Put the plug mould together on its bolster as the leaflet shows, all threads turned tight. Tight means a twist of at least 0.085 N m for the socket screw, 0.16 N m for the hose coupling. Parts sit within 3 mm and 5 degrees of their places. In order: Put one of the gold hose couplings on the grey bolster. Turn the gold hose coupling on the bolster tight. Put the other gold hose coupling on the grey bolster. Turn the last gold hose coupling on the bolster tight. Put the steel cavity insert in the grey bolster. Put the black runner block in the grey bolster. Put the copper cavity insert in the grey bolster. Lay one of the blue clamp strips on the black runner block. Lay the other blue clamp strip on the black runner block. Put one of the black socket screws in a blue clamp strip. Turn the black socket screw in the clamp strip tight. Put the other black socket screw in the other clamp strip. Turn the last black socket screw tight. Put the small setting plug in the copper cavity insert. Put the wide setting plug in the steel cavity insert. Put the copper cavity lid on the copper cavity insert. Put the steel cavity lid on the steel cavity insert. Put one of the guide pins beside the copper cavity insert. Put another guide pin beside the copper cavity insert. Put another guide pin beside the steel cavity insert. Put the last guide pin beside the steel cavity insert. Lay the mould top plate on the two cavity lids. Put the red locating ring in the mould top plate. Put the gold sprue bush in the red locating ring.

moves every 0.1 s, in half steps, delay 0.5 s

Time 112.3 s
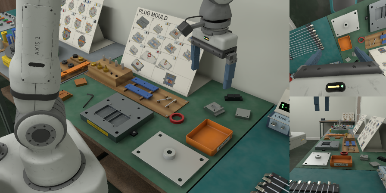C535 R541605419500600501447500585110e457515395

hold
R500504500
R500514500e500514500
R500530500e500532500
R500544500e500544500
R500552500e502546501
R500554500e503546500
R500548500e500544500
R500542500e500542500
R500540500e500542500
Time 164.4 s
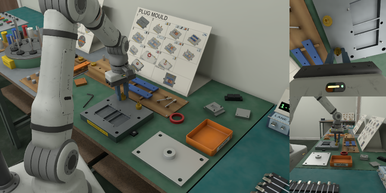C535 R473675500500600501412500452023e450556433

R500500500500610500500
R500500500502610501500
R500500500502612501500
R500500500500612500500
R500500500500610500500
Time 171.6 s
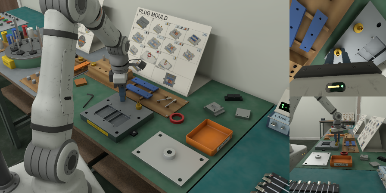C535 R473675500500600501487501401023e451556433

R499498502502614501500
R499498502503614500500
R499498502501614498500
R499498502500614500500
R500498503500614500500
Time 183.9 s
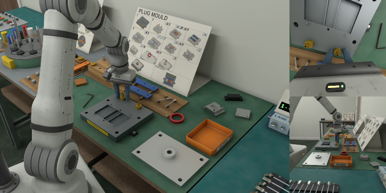C535 R473675500500600501404500529033e451556433

R500498500500386500500
R500500500500386500500
R500500500500386500500
R500500500500386500500
R500500500501386498500
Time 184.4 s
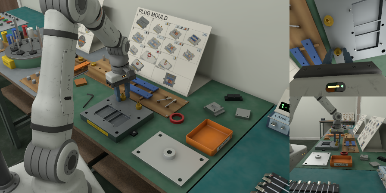C535 R473676500500600501426500433033e451556433

R500500500501386498500
R500498500500394500500
R500498500500432500500
R500500500500474500500
hold
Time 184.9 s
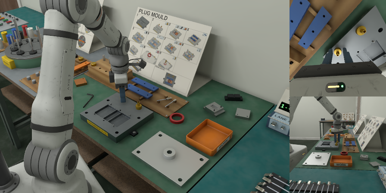C535 R473675500499600500519501402033e451556434

hold
R500500500500500500467
hold
hold
hold
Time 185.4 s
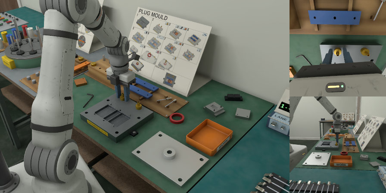C535 R473675500500600501578501438033e451556433

hold
hold
R500500500500524500500
R500500500500568500500
R500500500500602500500
R500500500500612500500
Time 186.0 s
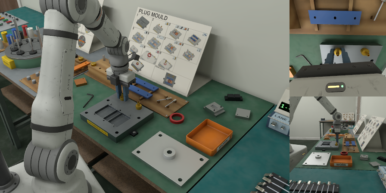C535 R473675500500600501578501438024e451556433

R500500500500614500500
R500500500500614500500
R500500500500614500500
R500500500500614500500
R500500500502614501500
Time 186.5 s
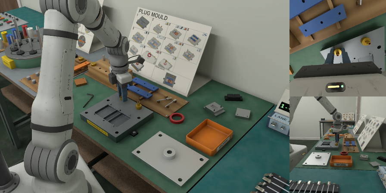C535 R473675500500600501538501407023e451556433

R500500500502614501500
R500500500500614500500
R500500500500614500500
R500500500500614500500
R500500500500614500500
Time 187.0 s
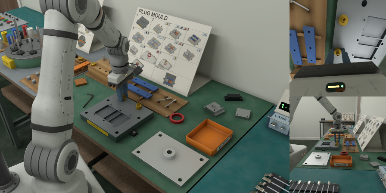C535 R473675500500600500441500420023e451556434

R500500500500614500500
R500500500500614500500
R502500501500614500500
R502500501500614500500
R502500501500614500500
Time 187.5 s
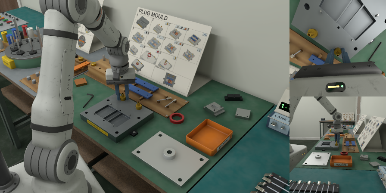C535 R473676500500600501400500509023e451556433

R502500501500614500500
R502500501500614500500
R502500501500614500500
R502500501500614500500
R502500501500614500500
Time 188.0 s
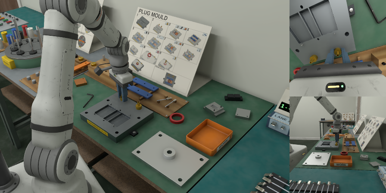C535 R473676500500600501456499590023e451556434

R502500501500614500500
R502500501500614500500
R500500500500614500500
R500500500500614500500
R500500500500590500500
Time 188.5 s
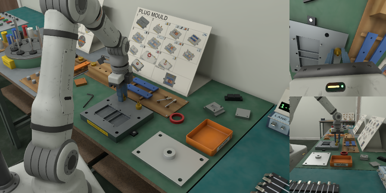C535 R473676500499600501554500584023e451556434

R500500500500546500500
hold
hold
R500500500500500500510
hold
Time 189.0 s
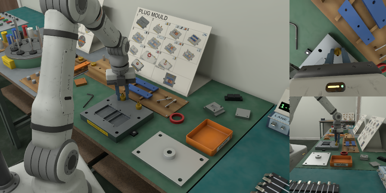C535 R473676500500600501600500500023e451556434

hold
hold
R500498500500492500500
R500498500500454500500
R500500500500414500500
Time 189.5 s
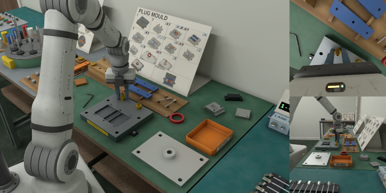C535 R473676500500600501599500488024e451556434

R500500500500392500500
R500500500500386500500
R500500500500386500500
R500500500500386500500
R500500500500386500500
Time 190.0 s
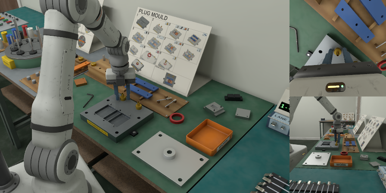C535 R473676500500600501600500509033e451556434

R500500500500386500500
R500500500500386500500
R500500500500386500500
R500498500500386500500
R498498499500388500500
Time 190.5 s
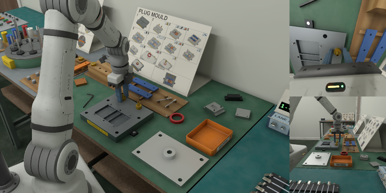C535 R473676500500600501544499590033e451556434

R498500499500388500500
R500500500500386500500
R501500498500386500500
R501500498500386500500
R500500500500386500500
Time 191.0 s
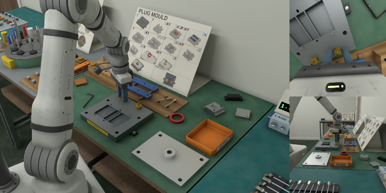C535 R473676500500600501447499585033e451556434

R500500500500386500500
R500500500501386498500
R500498500501386498500
R500498500500386500500
R500500500498386499500
